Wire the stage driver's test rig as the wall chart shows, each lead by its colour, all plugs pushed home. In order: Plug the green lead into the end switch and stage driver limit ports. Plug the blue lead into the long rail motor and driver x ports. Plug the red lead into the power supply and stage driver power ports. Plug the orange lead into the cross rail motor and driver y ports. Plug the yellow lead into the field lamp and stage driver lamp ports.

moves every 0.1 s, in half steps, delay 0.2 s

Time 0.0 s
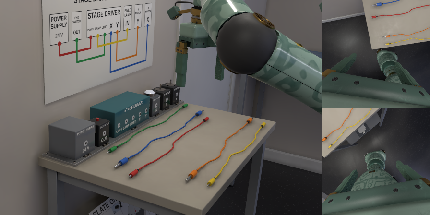C518 R623556536500600500577500564110e681520577 L526561486500600499577500564110e535526417

hold
B501499501
B503498504
R502500501 B507496509
L500500500 B511493513
B513491516
B516490520
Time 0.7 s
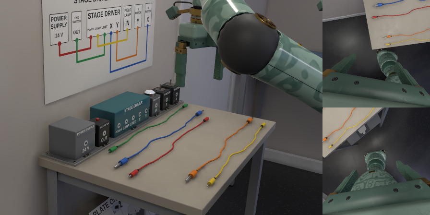C518 R622556538500600500575500566110e679520579 L525562485500600499576500566110e535526417

B519488524
B522487526
B524486528
B525484531
B526483532
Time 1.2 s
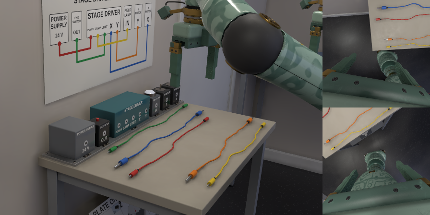C518 R612556547500600500569500573110e664520594 L521562485500600499569500573110e538526418

B526484532
B527484533
B527483533
B526484532
B525485530
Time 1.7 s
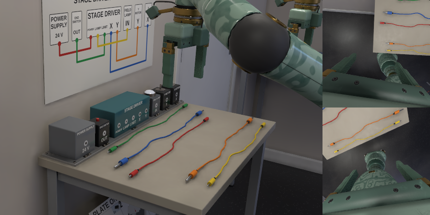C518 R598556557500600500559500581110e644520610 L515562484500600499559500581110e541526420

B523486528
B520487525
B518488522
B516490519
B513492515
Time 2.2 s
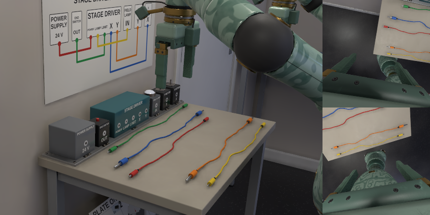C518 R586556564500600500550500586110e626520622 L511562483500600499551500586110e543526422

B509494511
B505497507
hold
hold
hold
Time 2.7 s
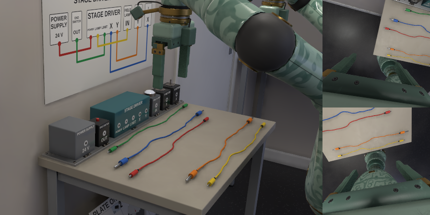C518 R581556566500600500547500588110e619520625 L510562483500600499547500588110e544526423

hold
hold
hold
L499502502501502502500
L498504508501504502500
L496506513503506505500e499498504
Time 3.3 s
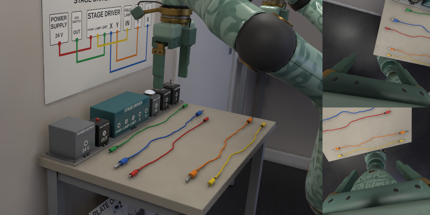C518 R581556566500600500547500588110e619520625 L510562483500600500547500588110e544526422

L493508517504510507500e502496501
L490510520504512509500e499498502
L487512523506514510500e496500505
L486516529507518512500e495504505
L484516535508522517500e495504505
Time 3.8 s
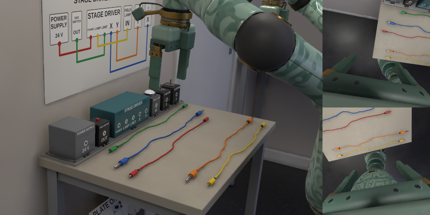C518 R581556566500600500547500588110e619520625 L508564487495600502554501584110e543526423

L480516540509526521500e496500505
L479516546510530524500e496500505
L475514551509534526500e495504505
L474510555510538530500e495504505
L472506561513544535500e495506505
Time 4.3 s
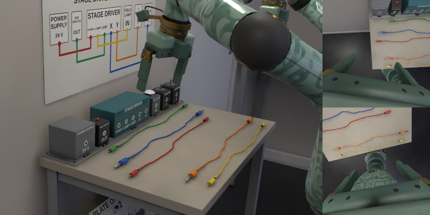C518 R581556566500600500547500588110e619520625 L502569498479597513573507568110e542526426

L475500568513548541500e496508499
L476492570514552546500e496508501
L479482573515554550500e497510497
L483470574516556554500e497512495
L492454573519556559500e499516489
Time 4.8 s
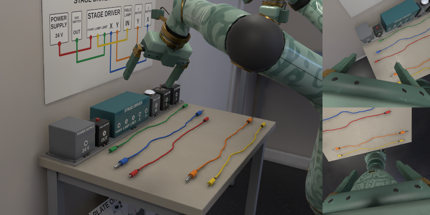C518 R581556566500600500547500588110e619520625 L495570516457582538589531533110e540528427

L501440569523558565500e501520484
L512428562524558569500e502524478
L525418551525556572500e505524476
L542412543524554575500e505526476
L559414535522554577500e504524480
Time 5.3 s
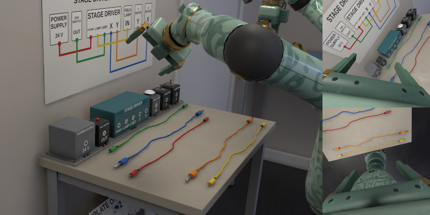C518 R581556566500600500547500588110e619520625 L494555535451542576564577499110e540532423

L573420529519554580500e502520484
L587434523514556581500
L598452520510556582500
L603472519506556581500
L604494515500556581500e489502516
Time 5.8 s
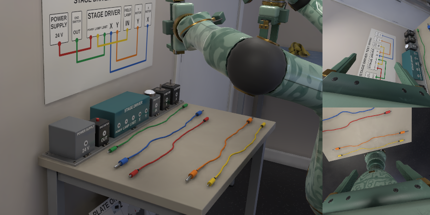C518 R581556566500600500547500588110e619520625 L513534544483501599493600498110e541536420

L603518510496558580500e484506520
L595540502491558576500e485498525
L583558494487556575500e486492527
L566572486484554572500e486494529
L548582478480552569500e485496531
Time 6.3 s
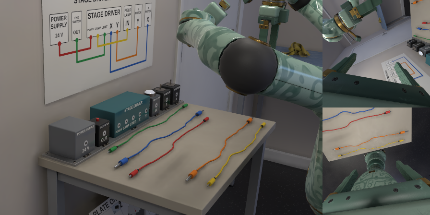C518 R581556566500600500547500588110e619520625 L540538547534511593429568518110e537535426

L529586471477550566500e485498531
L510586463474546563500e486500529
L494584461471542558500e487496530
L478578459470538554500e489494532
L466568457469534551500e489496530
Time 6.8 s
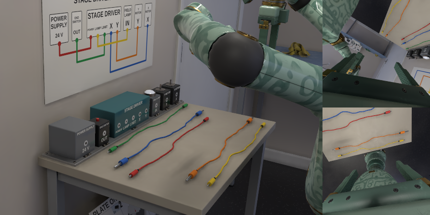C518 R581556566500600500547500588110e619520625 L549561539551556565415523547110e534535434

L458558459467530549500e490496528
L451548459469524545500e490500528
L448538462468520541500e490502528
L445528466469516537500e493496525
L447520468472512534500e493498523
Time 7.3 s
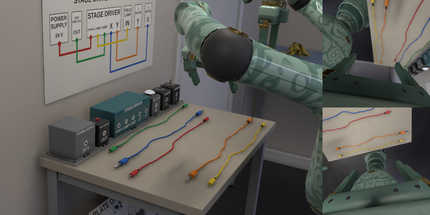C518 R581556566500600500547500588110e619520625 L538578528532589531426503567110e531535441

L452512472475508530500e494500521
L455506475475506528500e495500519
L458502478478504525500e495502519
L464500481481502522500e496502515
L469498485484500518500e496502513
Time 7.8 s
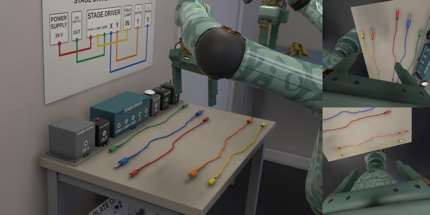C518 R581556566500600500547500588110e619520625 L525582520507600506433500574110e529536446

L474494489485500517500e496502515
L478494490488498513500e498498516
L482494491490498512500e499498512
L488496492493500509500e498502506
L491496495494500507500e498502508
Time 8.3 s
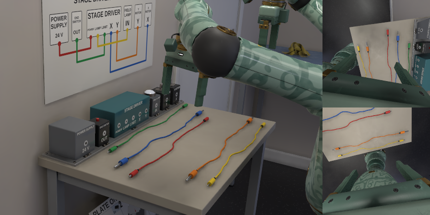C518 R581556566500600500547500588110e619520625 L517582516492599492433500574110e528536450

L495496496
hold
L498500499499498502500
hold
hold
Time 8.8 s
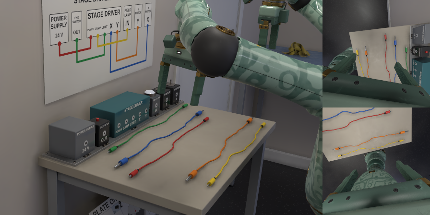C518 R581556566500600500547500588110e619520625 L515581516488599489433500574110e528536450

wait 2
R500502500 L502502501
R500514500e502506501 L500514500e501500498
R499530502e501520502 L500532500e501508498
R498544501e495536505 L500544500e496522499
R498550499e492542508 L498548501e494530500
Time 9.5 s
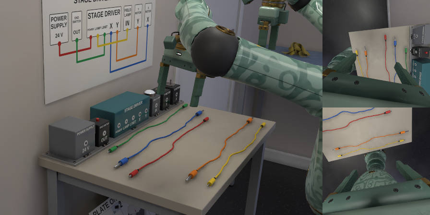C518 R581558566500600500547500588110e619522626 L515584516487598488432500574110e528537451

R500546500e492540508 L500546500e492532498
R504536499e492536506 L503538497e494528498
R505522497e493528502 L505520497e497518497
Re498510499 Le501504498
hold
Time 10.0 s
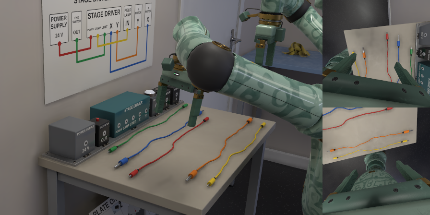C518 R581571566500600500547500588110e617533627 L515596516487598488432500574110e527545450

R505498497
hold
hold
R492504512499506502460 L495500503499500502460
R486510527501516504460 L492500506499498504460
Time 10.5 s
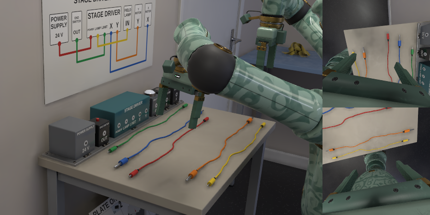C518 R581571566500600500547500588110e617533627 L515596515487598488432500574110e527544450

R475518551504528509460 L484502514498494506460
R465524573507540512470 L473502521496492507469
R460528584508546515500 L463504529495488511500
R458528588508548515500 L455504533494486515500
R456528589510550515500 L450504536493484517500
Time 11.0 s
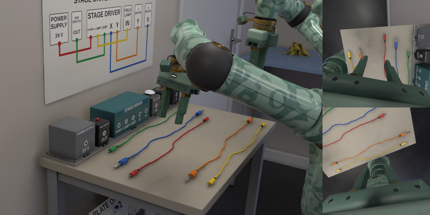C518 R575575579493600504568502574040e623537634 L510597519483597485429498570040e526543457

R456530589513550514500 L449506540491484516500
R456530589515550513500 L449508540491484516500
R456530589516550511500 L450510538491484516500
R456528589516550509500 L451514534492484514500
R456528589518552509500 L453518533492486514500
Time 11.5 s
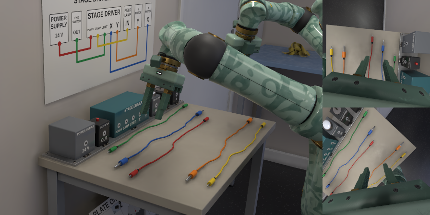C518 R564583601486598517592506539040e627541637 L497599529474593475420493560040e526543472

R457528587519550507500 L458522530492488512500
R457528587519550505500 L463528527493490510500
R457530587517550505500 L469534522495492509500
R457534586518548503500 L474540518498494506500
R458544582518546501500 L482544512499496504500
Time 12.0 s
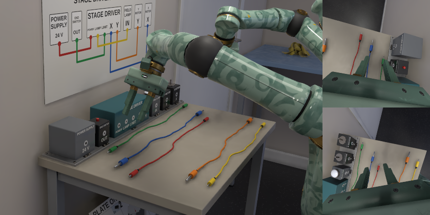C518 R550592629495592539599510489040e618544635 L484605538467587463414488549040e529549493

R459552572516540501500 L486546506
R466562555513530499500 L490546506
R472572540508518500500 L490544506
R477578523504508501500 L493540504
R482578512e478560498 L495534505
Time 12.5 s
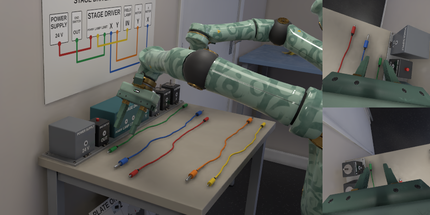C518 R540607648513586549588513455040e604554629 L479618541466586461413487547040e528559498

R486562504 L497524503
R491542502 L499514502
R496518499 L501504498
hold
hold
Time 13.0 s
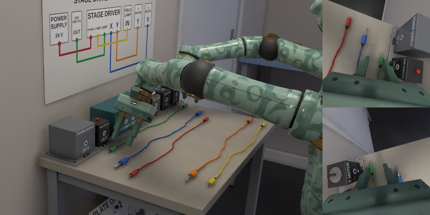C518 R536623651514586549587513453040e600565628 L478625542466586462413486547040e528563499

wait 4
L502496499
R502496499
hold
hold
R500500500
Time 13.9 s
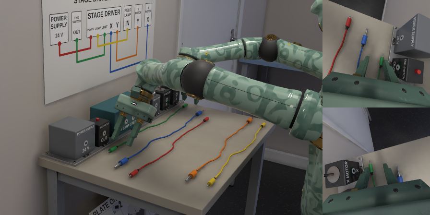C518 R536623651513586549587514453040e600565628 L478625542466586462413486547040e528563499

R499504502499500496519 L500502500497500497519
R498508506496500491500 L496506499494500490500
R500518508494502486500 L494516498492500485500
R500526508492502485500 L494526498492500483500
R498528506493500488500 L498526499493500488500
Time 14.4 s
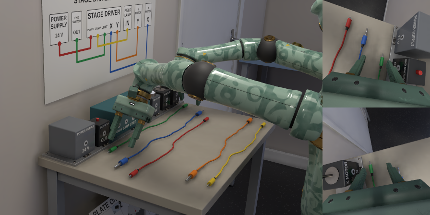C518 R535626652519586547588506453059e597567625 L477627542472586458412494547059e530566504

R499522502 L500520500
R502514499500500500477 L502512501500502500477
L502504499
hold
hold
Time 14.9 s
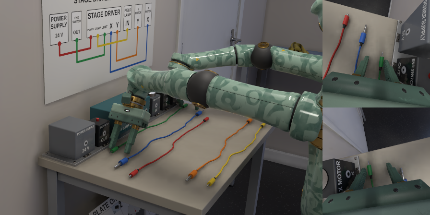C518 R535630653523587544588500452036e593571621 L477631542476587456412500548037e532571508

R502502501501500498478 L500500500500498500477
hold
hold
hold
R502502499500500500485 L500500500500502500493
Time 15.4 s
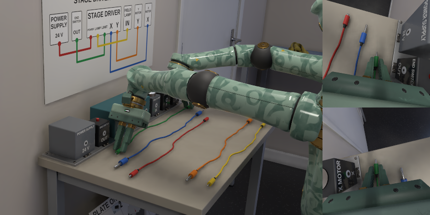C518 R535630653524586544588500452015e593571621 L477631542477587456412500547013e532571509

L500500500500502500493
L501500498500500500495
L501500498500500500495
R504496499 L502494499500500500495
R509482496 L507480496
R515452492 L515454492
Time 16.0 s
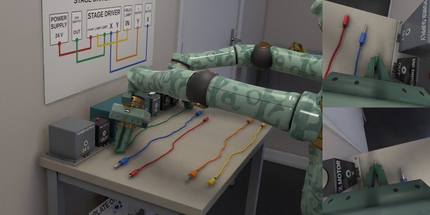C518 R535630653524586545588500453011e593570621 L477631542476587456412500548011e532571508

R523420486 L522424488
R517414469499488502500 L523418484500512500500
R497430445499472502500 L517432484501532502500e483438437
R475452426499460502500 L508452488501544502500e483456429
R460478420499452502500 L498476491502548501500e486472438
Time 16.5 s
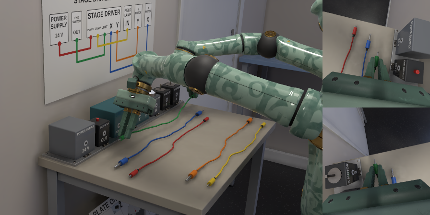C518 R538615648519587546591502459011e600557626 L481616539472586458416499554011e528555496

R454496420501450502500 L493492494502550501500e486486440
R454500420501448504500 L493496496502550501500
R454498420498448506500 L493498494504548501500
R454498419496448505500 L495498495504550501500
R454500419497450503500e487512488 L495498496504550501500
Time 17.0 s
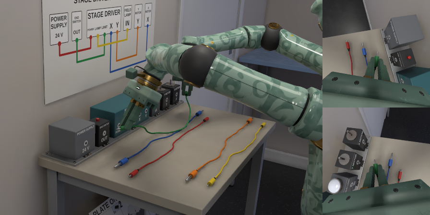C518 R527610626494586551600504504011e598554622 L480612537456587477450497587011e524551479

R454500420499450504500 L493498496504550501500
R454500420499448504500 L493500496502550501500
R454500419497448503500 L493500496502550501500
R454500420496448505500 L493500496504548499500
R453500424496448505500 L490504497504550499500
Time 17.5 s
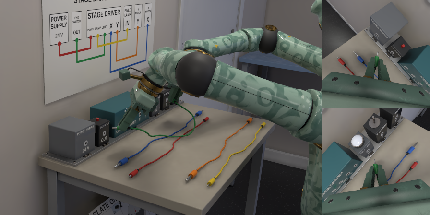C518 R514610604469586540586507551011e593556617 L478612536450586503496494600011e522553464

R455510439497452503500 L485512502502548499500
R455522462496456501500 L479522507502542499500
R462528487498464501500 L476524510502534501500
R472526503499474502500 L480524511502524501500
R485518508499486502500 L488516507500514500500
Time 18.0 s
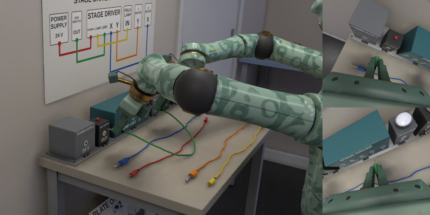C518 R501614588454586520555510583011e589563614 L474615537457587526538491592011e521559455

hold
L500500500
R502498501500500500500
hold
hold
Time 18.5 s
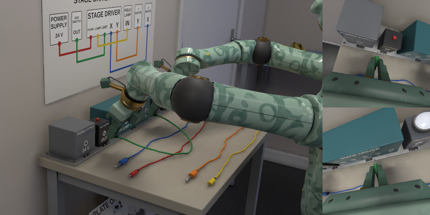C518 R498617589451586515546511588011e589565615 L472618538460586530547491588011e521561455

hold
R494502492 L506502510
R486508484501500498500 L506508523
R479512478 L506512531
R475514476498498499500 L508514531500502500500
R478510481498498499500 L505510526
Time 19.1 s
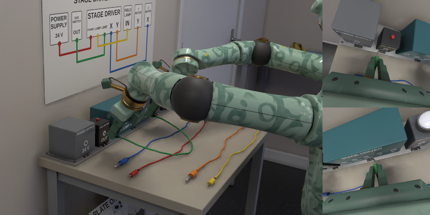C518 R496618587452586515546511588011e586567610 L472620541460587530547491588011e521562459

R480504490 L498506520
R486500498 L492502512
R489500503 L490498507
R488498505 L490498507
R488498507 L490498507
